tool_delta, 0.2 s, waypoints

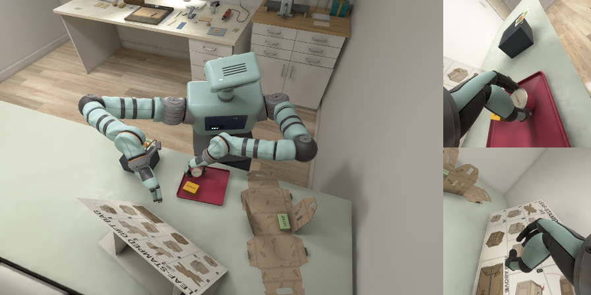R -191 704 387, 12 97 -21, 47 -25 -85, 11, tips 14 23 91, 14 56 91, 6 37 62. L -87 844 582, -3 100 -1, 98 3 20, 39, tips 13 -13 104, 18 -65 105, 4 -65 105. Base. Camera 872, 2 76 65, 100 -2 0

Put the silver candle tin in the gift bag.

R500500500500500500501t500500500i500500500m500500500 L494506477500500496485t501489499i499508499m500505500 B500500500
